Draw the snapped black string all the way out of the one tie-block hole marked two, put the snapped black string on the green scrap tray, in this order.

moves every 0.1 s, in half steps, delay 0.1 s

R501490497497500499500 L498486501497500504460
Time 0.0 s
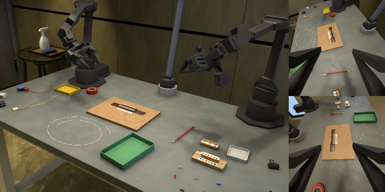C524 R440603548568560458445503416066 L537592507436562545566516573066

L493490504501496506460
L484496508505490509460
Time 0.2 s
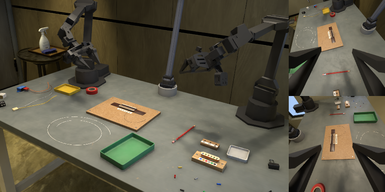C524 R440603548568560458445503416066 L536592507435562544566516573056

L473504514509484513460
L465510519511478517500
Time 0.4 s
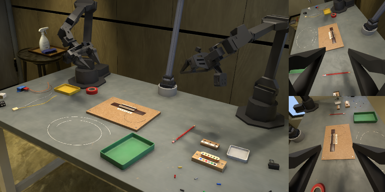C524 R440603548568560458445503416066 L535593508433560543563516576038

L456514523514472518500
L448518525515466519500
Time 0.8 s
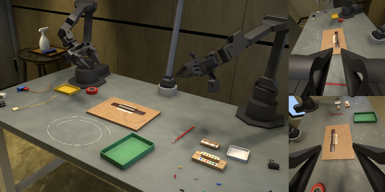C524 R440603548568560458445503416066 L527598511422551536548513587016

L439532530515456510500
L437538531514454506500
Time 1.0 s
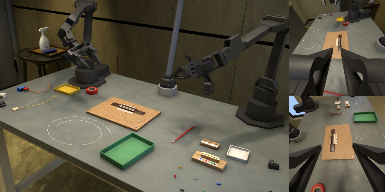C524 R440603548568560458445503416066 L522601513416546528537511592016

L435544532513454500500
L433552531513454495500
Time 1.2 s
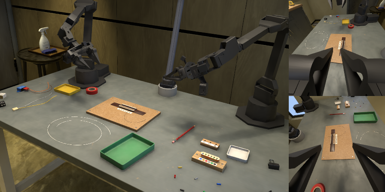C524 R440603548568560458445503416066 L517604515413545519525508596016

L433556531511454490500
L435558532510456488500
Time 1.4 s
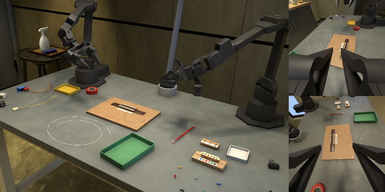C524 R440603548568560458445503416066 L512608517412546510513504599016

L437554531508456485500
L435546527506456486500
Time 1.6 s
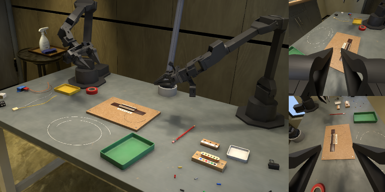C524 R440603548568560458445503416066 L507614520413550501502502600016

L435544527505456484500
L439544525504458482500
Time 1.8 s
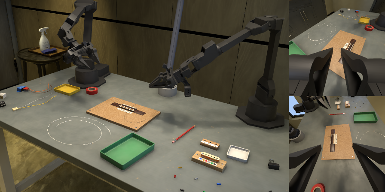C524 R440603548568560458445503416066 L503618522417554491490500599016

L441538524506458481500
L443538525508458480500
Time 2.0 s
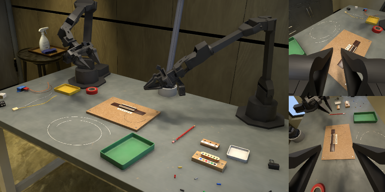C524 R440603548568560458445503416066 L498622523421559482479501598016

L446538526509458479500
L449538527510458481500
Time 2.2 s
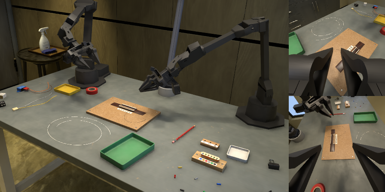C524 R440603548568560458445503416066 L494626525427564475467500594016

L449540527512460480500
L446544531512462480500
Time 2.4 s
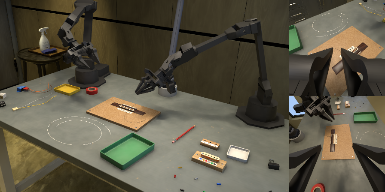C524 R440603548568560458445503416066 L491630526434569469457500590016

L446544531511470483500
L450542529509478486500
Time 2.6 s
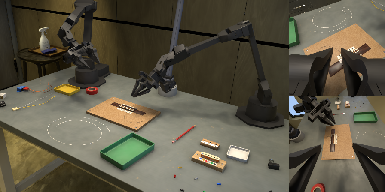C524 R440603548568560458445503416066 L487634528442573465448500586016

L456532523505486493500
L465522516503492496500
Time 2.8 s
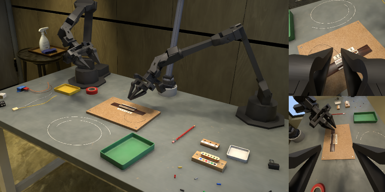C524 R440603548568560458445503416066 L484638530446576464444500583016

L473510512
L480502508
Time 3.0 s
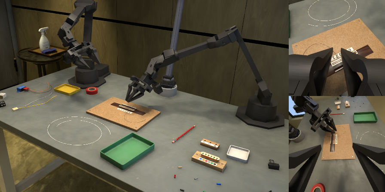C524 R440603548568560458445503416066 L482641531448577463443501582016

L483494507
hold
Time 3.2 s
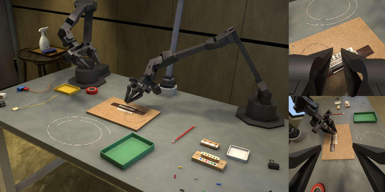C524 R440603548568560458445503416066 L481642531448577463443501582016

hold
hold
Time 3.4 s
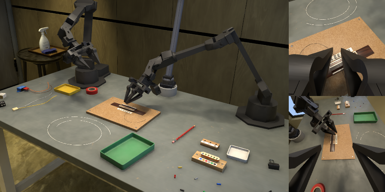C524 R440603548568560458445503416066 L481642531448577463443501582016

L491486505502500504500
L493494499504496503500
L494504497506492503500
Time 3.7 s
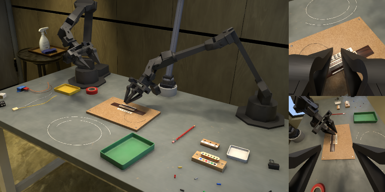C524 R440603548568560458445503416066 L481642532449578463442500582016

L496516488508488503500
L496522484508486503500
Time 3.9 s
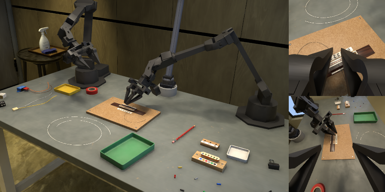C524 R440603548568560458445503416066 L481644531450578463440499580016

L498528483508486503500
L499530485505488502500
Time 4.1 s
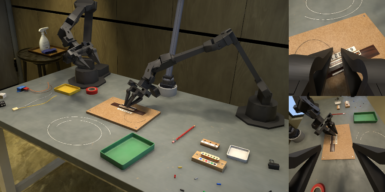C524 R440603548568560458445503416066 L482648530452579463437498578016

L498526488
L497522490501496502500
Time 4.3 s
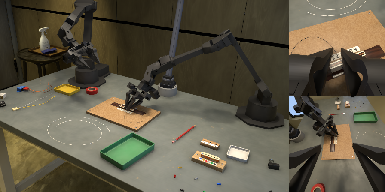C524 R440603548568560458445503416066 L482651529453580463435497576016

L498514492
L499510494
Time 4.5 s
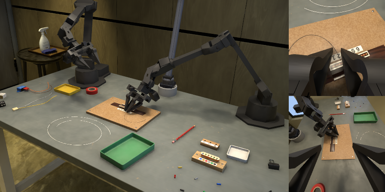C524 R440603548568560458445503416066 L482652529453580463434497575016

L500508496
hold
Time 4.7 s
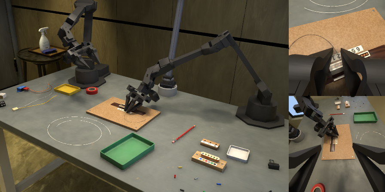C524 R440603548568560458445503416066 L482652529453580462435497576015

hold
L502508495500500500485
hold
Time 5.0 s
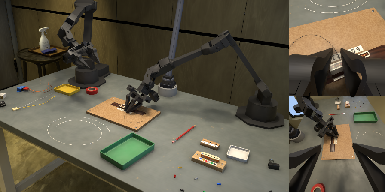C524 R440603548568560458445503416066 L482652529453580462435497576015

hold
hold
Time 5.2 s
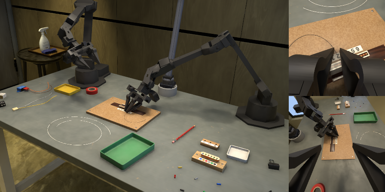C524 R440603548568560458445503416066 L482652529452579463435496576003

hold
hold
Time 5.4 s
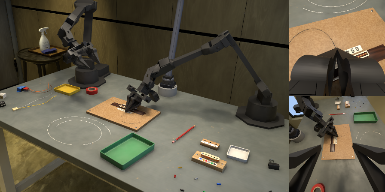C524 R440603548568560458445503416066 L482652529452579463435497576000

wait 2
L497498486
L489488479
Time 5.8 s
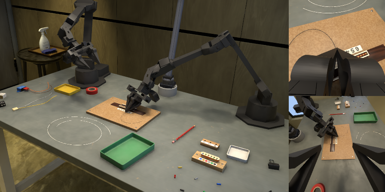C524 R440603548568560458445503416066 L482652529452579463435497576000

L479480464
L468472447
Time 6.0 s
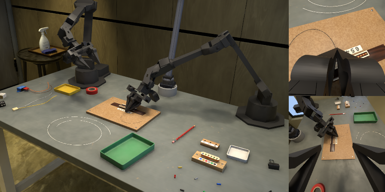C524 R440603548568560458445503416066 L481652528453580463436497576000

L461466439
L457462439
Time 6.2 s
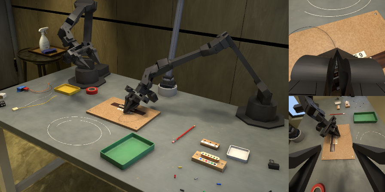C524 R440603548568560458445503416066 L479651524454580463435498576000

L457462439
L458460441
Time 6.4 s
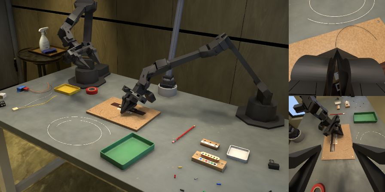C524 R440603548568560458445503416066 L476649519454580463435498576000

L460462446
L467464454
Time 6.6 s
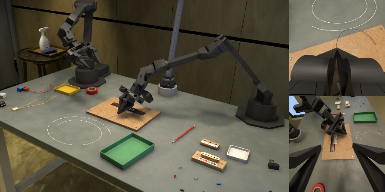C524 R440603548568560458445503416066 L473647515454580462435498576000

L474470468
hold
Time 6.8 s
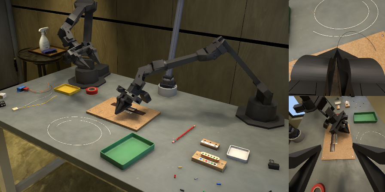C524 R440603548568560458445503416066 L471646512454580462435498576000

hold
hold
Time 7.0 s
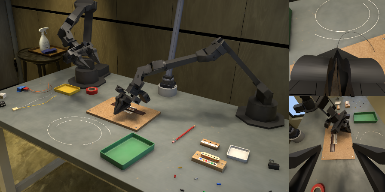C524 R440603548568560458445503416066 L471646511454580462434498576000

L495462491497498508500
L500440482495498512500
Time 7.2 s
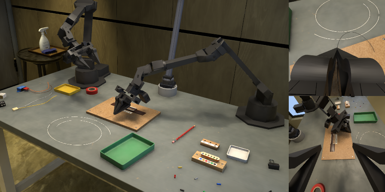C524 R440603548568560458445503416066 L471646511454580462434498575000

L505404470490498516500
L509362457487496523500
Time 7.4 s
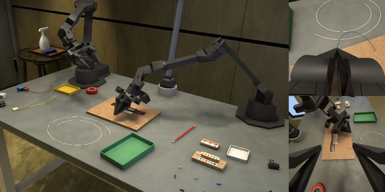C524 R440603548568560458445503416066 L472647510455580461434499575000

L511320444485496531500
L516302431484494533500
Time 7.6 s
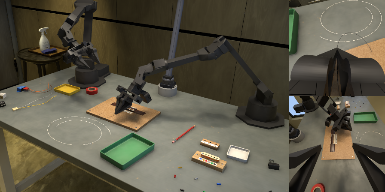C524 R440603548568560458445503416066 L473639506452577457433499574000

L523308415484494533500
L529324401485494531500
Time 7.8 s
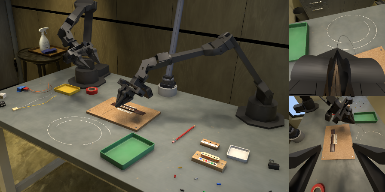C524 R440603548568560458445503416066 L474628501448572454432499574000

L537354386487494527500
L543386371490494523500
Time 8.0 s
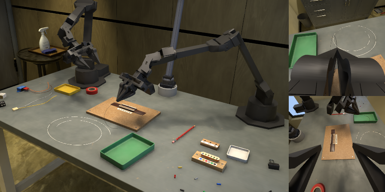C524 R440603548568560458445503416066 L477621493446568451431497572000

L545422361491496518500
L544450360493496513500
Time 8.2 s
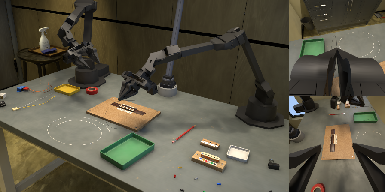C524 R440603548568560458445503416066 L480618483444566449430497572000

L536472370497496508500
L530486389499496507500
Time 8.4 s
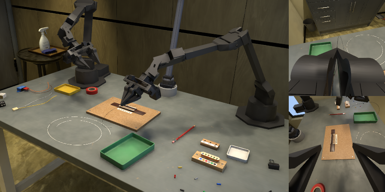C524 R440603548568560458445503416066 L483619472445565448430497571000

L521496415500496504500
L512504437
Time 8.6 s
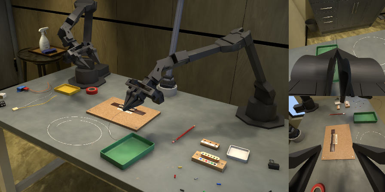C524 R440603548568560458445503416066 L485619464445565447429497570000

L504508460501498502500
L498500474
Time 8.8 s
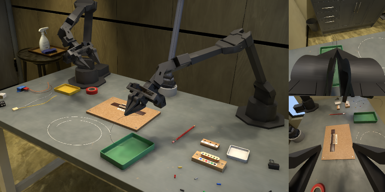C524 R440603548568560458445503416066 L487621461446566447428497570000

L494490485
hold
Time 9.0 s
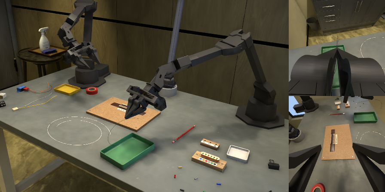C524 R440603548568560458445503416066 L487623460446566448428497569000

hold
hold
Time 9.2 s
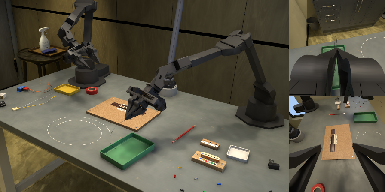C524 R440603548568560458445503416066 L487623460446566448428497569000

hold
L495480494497502504500
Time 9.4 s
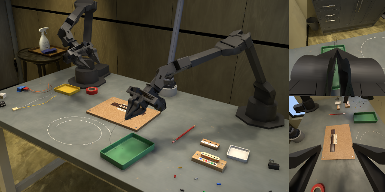C524 R440603548568560458445503416066 L487623460446566448428496569000

hold
hold
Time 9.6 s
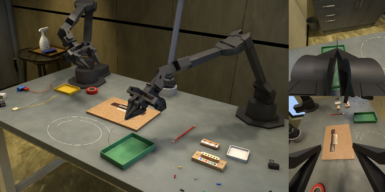C524 R440603548568560458445503416066 L487623459446566448428497570000

hold
hold
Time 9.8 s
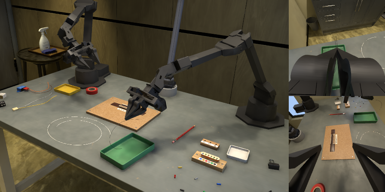C524 R440603548568560458445503416066 L487623459446566448428497570000

hold
hold
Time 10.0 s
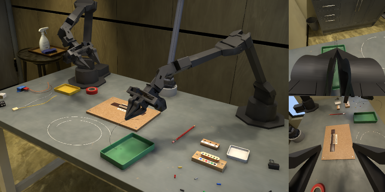C524 R440603548568560458445503416066 L487623459446566448428497570000

hold
hold
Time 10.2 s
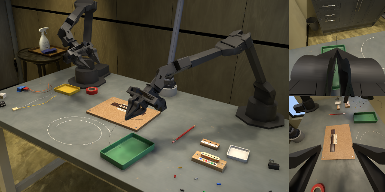C524 R440603548568560458445503416066 L487623459446566448428497570000

hold
hold
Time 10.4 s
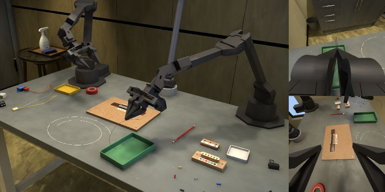C524 R440603548568560458445503416066 L487623459446566448428497570000

hold
hold
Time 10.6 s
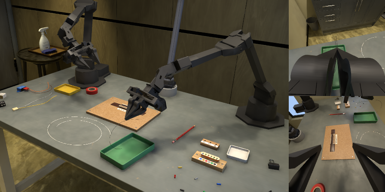C524 R440603548568560458445503416066 L487623459446566448428497570000

hold
hold
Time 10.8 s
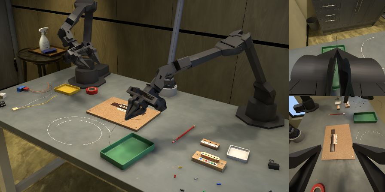C524 R440603548568560458445503416066 L487623459446566448428497570000

hold
hold
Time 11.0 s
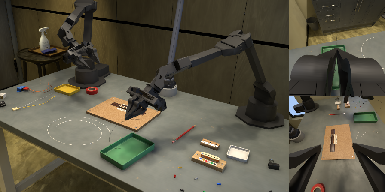C524 R440603548568560458445503416066 L487623459446566448428497570000

hold
L497494508
